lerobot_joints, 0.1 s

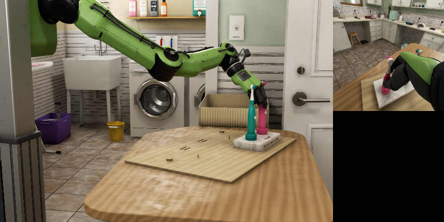R joints 25 50 65 -94 125, 439 -686 999, 31 -34 -89, -75 -66 -1, 9, tips 15 29 124, 16 61 125, 6 44 73, -10 40 65. Torso joints 798. Base. Camera -1165 -1051 1292, 89 41 -19, 41 -91 -1
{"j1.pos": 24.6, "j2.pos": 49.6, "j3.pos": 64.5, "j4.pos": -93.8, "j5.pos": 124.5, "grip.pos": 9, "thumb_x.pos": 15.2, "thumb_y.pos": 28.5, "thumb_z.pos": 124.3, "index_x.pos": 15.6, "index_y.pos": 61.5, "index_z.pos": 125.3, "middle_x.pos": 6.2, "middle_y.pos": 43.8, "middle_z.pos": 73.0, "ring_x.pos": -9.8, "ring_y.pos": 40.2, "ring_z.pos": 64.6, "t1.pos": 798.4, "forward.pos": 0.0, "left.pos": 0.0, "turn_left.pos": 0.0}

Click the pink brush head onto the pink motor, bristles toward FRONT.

{"j1.pos": 24.4, "j2.pos": 49.8, "j3.pos": 64.7, "j4.pos": -93.6, "j5.pos": 124.3, "grip.pos": 0, "thumb_x.pos": 16.2, "thumb_y.pos": 40.5, "thumb_z.pos": 121.3, "index_x.pos": 17.2, "index_y.pos": 51.5, "index_z.pos": 122.5, "middle_x.pos": 6.2, "middle_y.pos": 43.8, "middle_z.pos": 70.0, "ring_x.pos": -9.8, "ring_y.pos": 40.2, "ring_z.pos": 61.6, "t1.pos": 798.4, "forward.pos": 0.0, "left.pos": 0.0, "turn_left.pos": 0.0}
